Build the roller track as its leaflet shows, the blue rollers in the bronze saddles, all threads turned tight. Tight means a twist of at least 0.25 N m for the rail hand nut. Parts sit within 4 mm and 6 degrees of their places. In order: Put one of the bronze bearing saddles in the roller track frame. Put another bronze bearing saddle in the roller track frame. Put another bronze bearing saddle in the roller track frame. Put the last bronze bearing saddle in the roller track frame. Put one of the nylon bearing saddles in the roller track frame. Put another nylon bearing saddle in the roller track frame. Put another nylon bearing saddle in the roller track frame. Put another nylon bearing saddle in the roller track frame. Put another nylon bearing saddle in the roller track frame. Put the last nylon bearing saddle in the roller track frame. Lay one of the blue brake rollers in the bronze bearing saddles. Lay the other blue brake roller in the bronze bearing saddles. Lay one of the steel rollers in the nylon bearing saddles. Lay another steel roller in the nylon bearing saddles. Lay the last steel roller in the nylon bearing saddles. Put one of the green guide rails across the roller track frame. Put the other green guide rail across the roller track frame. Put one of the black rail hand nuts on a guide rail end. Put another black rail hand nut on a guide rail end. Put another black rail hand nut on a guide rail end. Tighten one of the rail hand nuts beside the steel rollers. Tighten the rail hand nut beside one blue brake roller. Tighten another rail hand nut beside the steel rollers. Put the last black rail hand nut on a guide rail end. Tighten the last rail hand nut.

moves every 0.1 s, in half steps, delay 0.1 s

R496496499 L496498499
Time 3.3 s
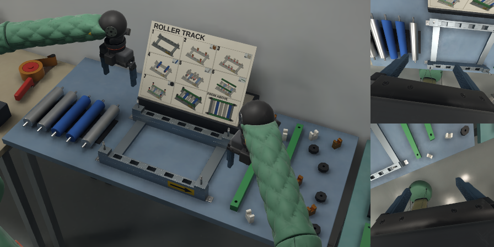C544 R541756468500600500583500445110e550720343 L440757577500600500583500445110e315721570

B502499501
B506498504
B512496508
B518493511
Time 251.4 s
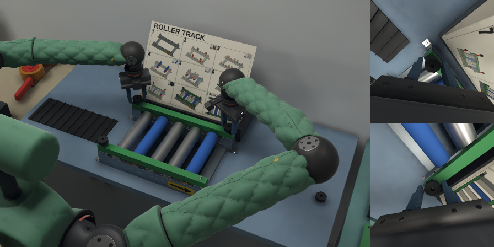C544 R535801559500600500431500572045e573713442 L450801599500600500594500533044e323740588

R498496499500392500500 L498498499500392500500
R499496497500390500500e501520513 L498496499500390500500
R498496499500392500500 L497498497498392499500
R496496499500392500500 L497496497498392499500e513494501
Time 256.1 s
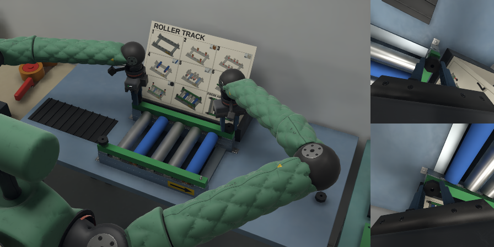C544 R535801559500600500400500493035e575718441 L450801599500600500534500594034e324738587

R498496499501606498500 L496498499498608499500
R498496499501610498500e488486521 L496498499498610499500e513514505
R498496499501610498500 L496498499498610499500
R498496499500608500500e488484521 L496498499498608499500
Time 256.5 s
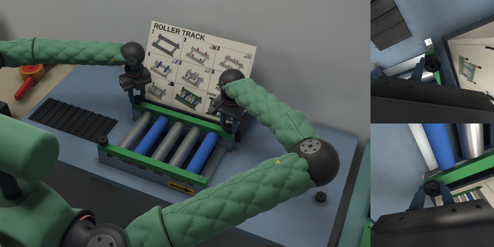C544 R535801559500600500426500567035e574715442 L450801599500600500592500540034e324740588

R498496499500608500500 L496498499498608499500
R498496499501608498500 L498498499500606500500
R498496499501608498500e487484523 L498498499500608500500e513512501
R498496499500608500500 L498498499500610500500
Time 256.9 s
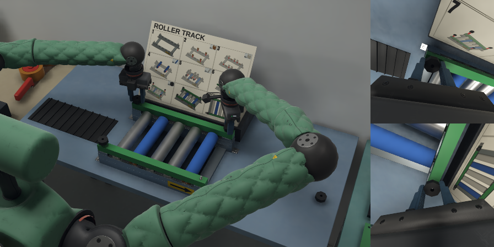C544 R535801559500600500495500600035e572711442 L450801599500600500593500463034e324742588

R498496499500608500500 L498498499500608500500
R498496499500602500510e485482522 L498498499500602500510
R498496499500566500509 L498498499500566500500
R498496499500526500500 L498498499500526500500
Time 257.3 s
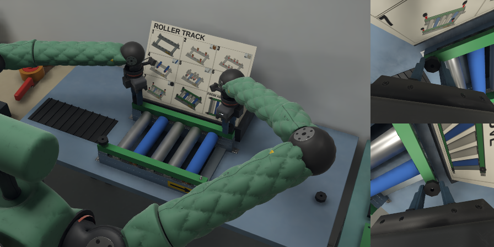C544 R535801559500600500566500575035e570706443 L450801599500600500541500409034e324743588

L499496497
R497496497500492500500 L497496497500492500500
R497496497501456498500 L497496497500456500500e508500501
R497496497501416498500 L496496499500416500500
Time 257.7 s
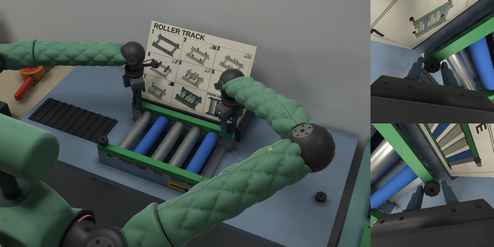C544 R535801559500600500573500568044e570705443 L450801599500600500532500405044e324744588

R498496499498396499500 L498496499500396500500
R498498499498392499500e504530517 L498498499500392500500e512500502
R498498499500390500500 L498498499500390500500
R496496499500392500500e506528513 L496496499500392500500
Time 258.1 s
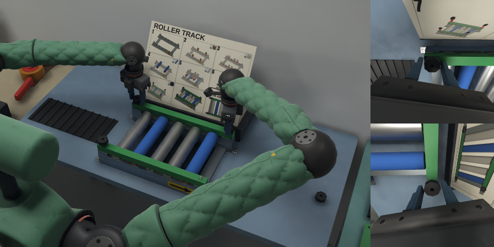C544 R535801559501600500513500599044e571709443 L450801599500600500585500447044e324742588

R496496499500394500500 L496496499500394500500
R496496499500390500500e502522516 L498496499500390500500e513498501
R498498499500390500500 L498498499500390500500
R498496499500394500500 L498496499500394500500
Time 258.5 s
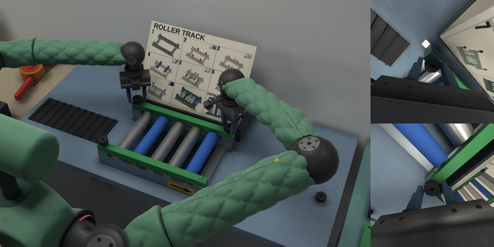C544 R535801559500600500438500578044e573714442 L450801599500600500597500524044e324740588

R496496499500392500500e502524516 L496498499500392500500e509498499
R496498499500392500500 L496498499500392500500
R498496499500390500500e501520515 L497498497500390500500
R499498497500392500500 L499498497500392500500
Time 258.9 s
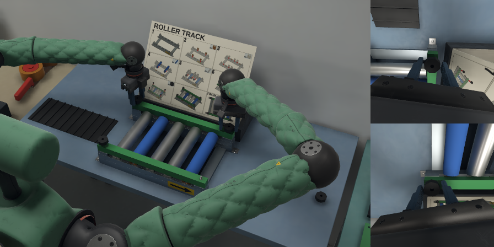C544 R535801559500600500401500511044e575717442 L450801599500600500551500586044e324739588

R496496499500394500500 L498496499500394500500e515496501
R496498499500390500500 L498496499500390500500
R498496499500390500500e498514516 L496496499500390500500
R498496499500392500500 L496498499500392500500
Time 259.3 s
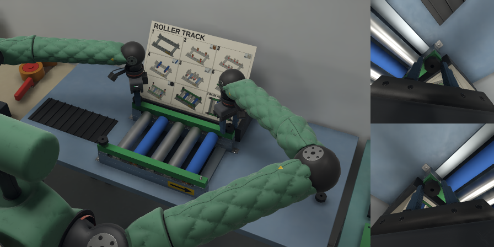C544 R535801559500600500423500436044e576721441 L450801599500600499474500596044e324737587

R496496499500392500500 L498496499500392500500e515496501
R496498499498394499500 L498498499500394500500
R498496499500392500500e498516516 L498498499500392500500
R498496499500390500500 L496498499500390500500e513494501
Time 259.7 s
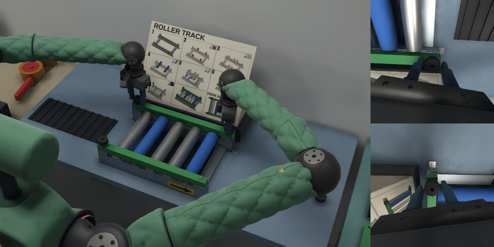C544 R535801559500600500491500400044e576724441 L450801599500600499413500550044e324735587

R496496499500390500500 L496496499500390500500
R496496499500390500500 L499494497500390500500
R499498497500392500500e499518515 L496500499499392502500
R498496499500394500500 L498498499500394500500e513494501
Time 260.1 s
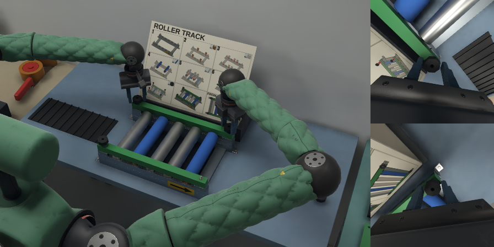C544 R535801559500600500566500425044e577726441 L450801599500600500404500471044e324732587

R496496499500392500500 L498496499500392500500
R496496499501400498500 L496494499500400500500
R498498499501434498500 L496498499500434500500
hold
